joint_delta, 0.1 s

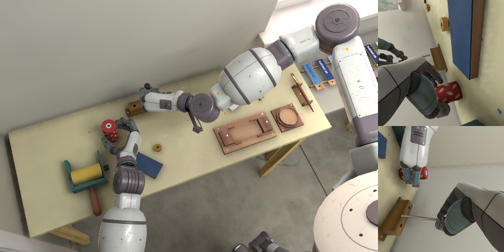R joints 122 35 -122 115 0 -52 53, 792 -27 172, 79 -23 -56, 41 89 21, 0, tips 22 44 153, 25 68 154, 9 56 79. L joints 49 43 -42 111 22 -32 -46, 785 145 57, 90 16 -42, -17 99 0, 59, tips 21 -19 153, 30 -97 154, 5 -98 154. Torso joints 484. Base. Camera 312 326 1237, 24 -32 -91, -66 -74 8

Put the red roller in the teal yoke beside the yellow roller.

R500500500500500500500501t500506498i501495498m500499501 L500500500500500500500497t500497500i500502500m500502500 B500500500
